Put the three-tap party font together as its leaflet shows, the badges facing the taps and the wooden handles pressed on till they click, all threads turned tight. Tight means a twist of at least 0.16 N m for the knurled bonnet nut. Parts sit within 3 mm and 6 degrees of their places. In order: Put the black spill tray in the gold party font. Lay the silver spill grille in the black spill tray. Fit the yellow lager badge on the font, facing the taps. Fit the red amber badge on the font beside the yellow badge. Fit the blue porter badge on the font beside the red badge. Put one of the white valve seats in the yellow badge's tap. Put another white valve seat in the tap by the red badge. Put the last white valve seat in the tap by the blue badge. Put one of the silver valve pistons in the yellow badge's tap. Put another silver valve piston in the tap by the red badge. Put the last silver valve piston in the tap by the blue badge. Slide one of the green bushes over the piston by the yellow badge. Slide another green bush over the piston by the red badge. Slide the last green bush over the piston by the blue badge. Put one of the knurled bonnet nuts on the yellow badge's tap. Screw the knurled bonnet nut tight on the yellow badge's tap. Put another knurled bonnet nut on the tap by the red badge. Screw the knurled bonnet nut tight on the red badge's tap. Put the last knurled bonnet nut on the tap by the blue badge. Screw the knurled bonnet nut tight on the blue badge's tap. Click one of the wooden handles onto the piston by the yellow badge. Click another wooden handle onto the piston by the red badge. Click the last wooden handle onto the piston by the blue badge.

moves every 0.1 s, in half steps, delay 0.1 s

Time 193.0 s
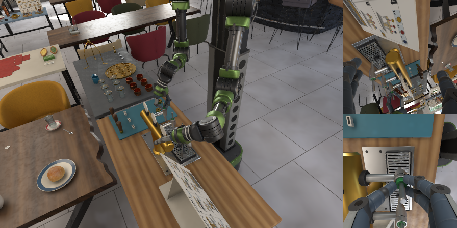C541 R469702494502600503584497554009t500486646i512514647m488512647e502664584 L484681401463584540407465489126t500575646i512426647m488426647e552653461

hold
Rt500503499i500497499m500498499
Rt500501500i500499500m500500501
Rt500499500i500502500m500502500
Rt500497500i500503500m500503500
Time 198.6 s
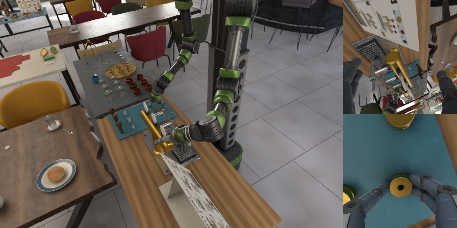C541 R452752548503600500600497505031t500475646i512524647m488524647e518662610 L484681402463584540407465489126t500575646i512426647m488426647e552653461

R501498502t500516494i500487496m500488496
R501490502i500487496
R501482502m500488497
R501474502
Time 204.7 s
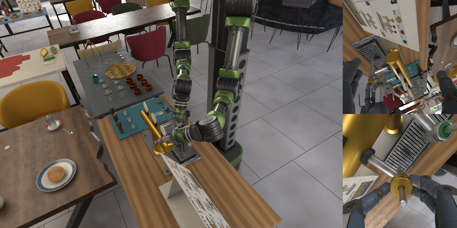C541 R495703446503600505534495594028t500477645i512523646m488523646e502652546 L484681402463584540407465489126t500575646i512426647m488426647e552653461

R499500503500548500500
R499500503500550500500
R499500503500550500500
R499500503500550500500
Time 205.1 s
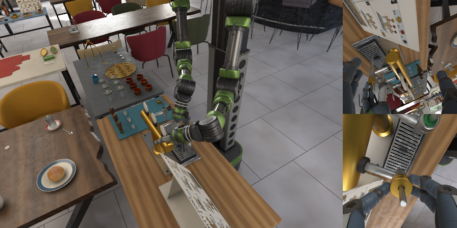C541 R495703446504600503559495581028t500477645i512523646m488523646e504651545 L484681402463584540407465489126t500575646i512426647m488426647e552653461

R499500503501550502500
R499500503501550502500
R499500503501548502500
R499500503500534500500
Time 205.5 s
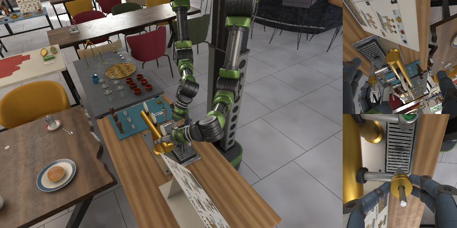C541 R495703446504600502579495561028t500477645i512523646m488523646e505650542 L484681402463584540407465489126t500575646i512426647m488426647e552653461

Rt500513496m500486495
hold
hold
hold
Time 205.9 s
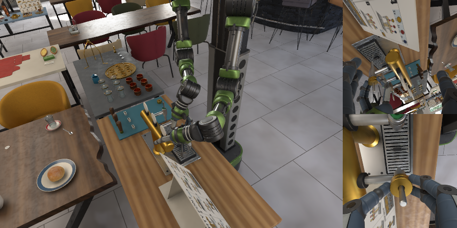C541 R495703446505600502586495551028t500477645i512523646m488523646e505648541 L484681402463584540407465489126t500575646i512426647m488426647e552653461

R499498503
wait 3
Rt500508498i500492498m500492498
Rt500501500i500499500m500499500
Rt500499500i500501500m500501500
Rt500498500i500502500m500502500
Rt500496500i500503500m500503500
Rt500496500i500503500m500503500
Ri500503500
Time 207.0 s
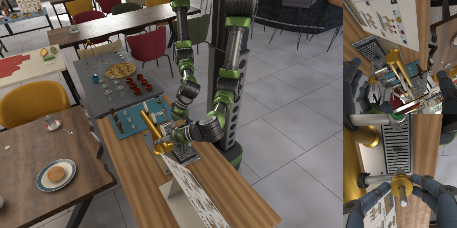C541 R495703446505600502586495551035t500474645i512526647m488527647e505648541 L484681401463584540407465489126t500575646i512426647m488426647e552653461

Rt500498500
R502498504
Rt500499500m500501500
R502498504497496504500t500499500
R505500504491486514500t500499500
R505502506486474521500
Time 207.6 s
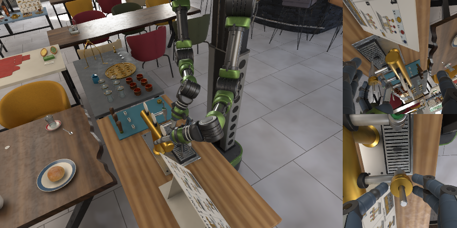C541 R495703446504600502585495552040t500471645i512529647m488529647e505649541 L484681401463584540407465489126t500575646i512426647m488426647e552653461

R506504511483468527500
R504502512478464527500
R499504516477464525500
R498508522475466526500
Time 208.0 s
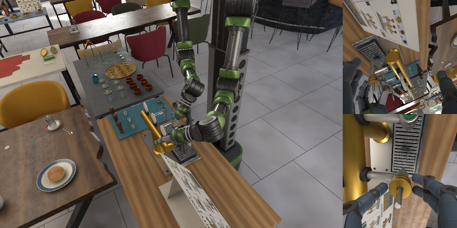C541 R495703446491599492575512565041t500470645i512529647m488529647e507653549 L484681401463584540407465489126t500575646i512426647m488426647e552653461

R493510531471474526500
R496510540472484524500
R505506552481490515500
R516502552490492507500
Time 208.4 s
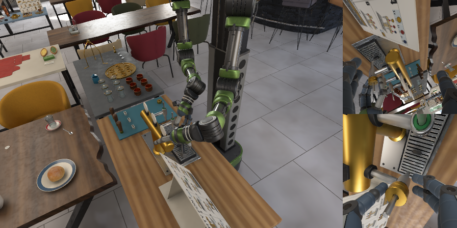C541 R494705449481595477562530573041t500470645i512529647m488529647e507659563 L484681401463584540407465489126t500575646i512426647m488426647e552653461

R531502547497492504500t500502500
R544502533498492501500t500504500
R556500511500492500500t500505500
R558500490499492498500
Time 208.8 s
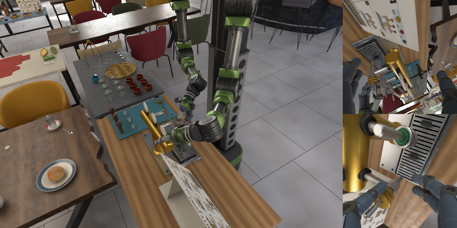C541 R497705458477593471557538573044t500467646i512529647m488529647e507662573 L484681402463584540407465489126t500575646i512426647m488426647e552653461

R552500466499490498500t500502500
R531500452502492499500
R508500446502492499500t500497500
R485498449502492499500t500495501
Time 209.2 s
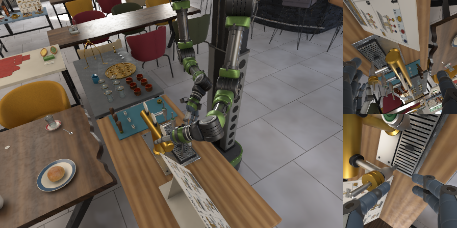C541 R505706455478592469553538576036t500475645i512529647m488529647e509661570 L485681402463584540407465489126t500575646i512426647m488426647e552653461

R462498461500494500500t500493501
R449498479500494500500t500492501
R441498499500494500500t500493501
R444498523500494500500t500496500
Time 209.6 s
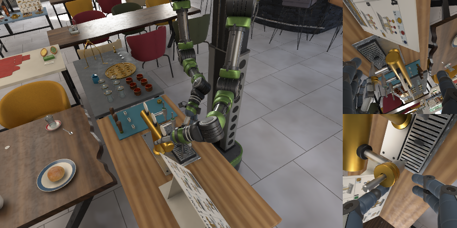C541 R502706447480593468550538578041t500470646i512529647m488529647e508660564 L484681401463584540407465489126t500575646i512426647m488426647e552653461

R456500541500494500500
R475498551500494500500t500501500
R497498554500494500500t500502500
R517500550500494500500t500504500
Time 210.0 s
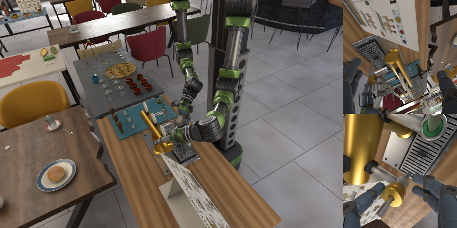C541 R494706452481593468547537580046t500465646i512529647m488529647e506661570 L484681402463584540407465489126t500575646i512426647m488426647e552653461

R535500541500494500500t500506499
R549500524499494498500t500507499
R557500502499494498500t500507499
R560500477499492498500t500505499
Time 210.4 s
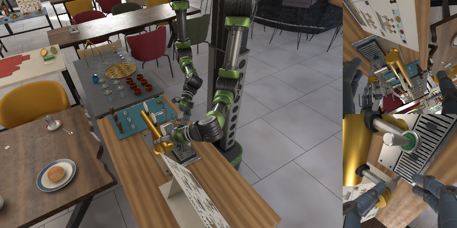C541 R496706459481593468545537581044t500468646i512529647m488529647e506663577 L484681402463584540407465489126t500575646i512426647m488426647e552653461

R545502456
R524500447t500498501
R496500445t500496501
R474498455500500500500t500493502
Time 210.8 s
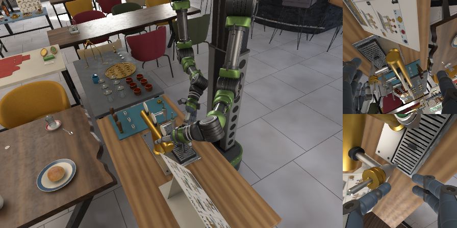C541 R505706454483593467542537582035t500476644i512529647m488529647e507662572 L485681401463584540407465489126t500575646i512426647m488426647e552653461

R455498470t500492502
R444498489t500491502
R440498511t500494501
R451498532t500498500
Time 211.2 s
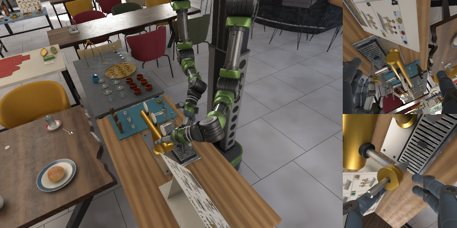C541 R501706447483593467542537583042t500470646i512529647m488529647e507660567 L485681401463584540407465489126t500575646i512426647m488426647e552653461

R469498548t500501500
R490498555t500502499
R513498552t500503499
R534500543t500504499
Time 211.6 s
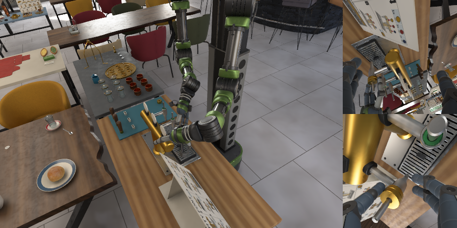C541 R493706453483593467543537582046t500465646i512529647m488529647e505662573 L484681402463584540407465489126t500575646i512426647m488426647e552653461

R548500527t500506499
R557498506t500507499
R560500482
R551500469t500501500
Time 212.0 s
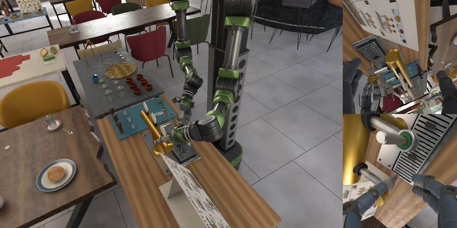C541 R498706459482593467544538582040t500472645i512529647m488529647e506663578 L484681402464584540407465489126t500575646i512426647m488426647e552653461

R531500473
Rt500497501
Rt500496501
Rt500496501
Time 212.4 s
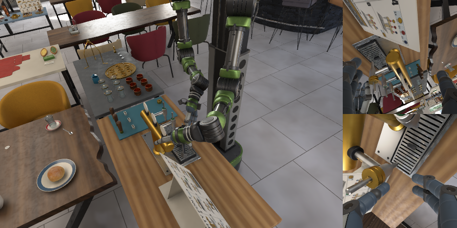C541 R505706455483593467543537582038t500474645i512529647m488529647e507662573 L485681401463584540407465489126t500575646i512426647m488426647e552653461

Rt500495501
R500498500t500494501
R497498486
R494498467t500494501
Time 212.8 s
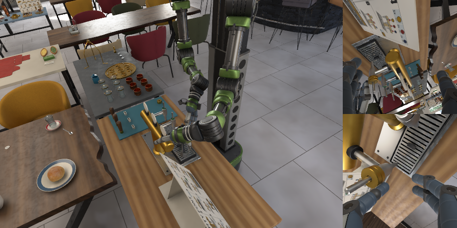C541 R505706455483593467542537583039t500473645i512529647m488529647e507662573 L484681402463584540407465489126t500575646i512426647m488426647e552653461

R481498456t500493501
R466500457t500492501
R451500471t500492501
R440498493t500493501
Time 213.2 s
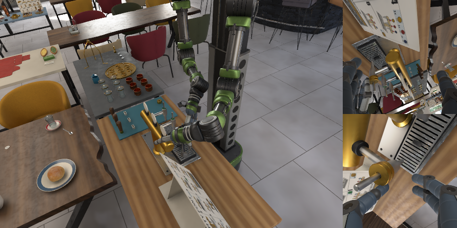C541 R504706449483593467542537583040t500471645i512529647m488529647e508661568 L485681401463584540407465489126t500575646i512426647m488426647e552653461

R446498517
R458498536t500502500
R478498548t500505500
R497498554t500505499
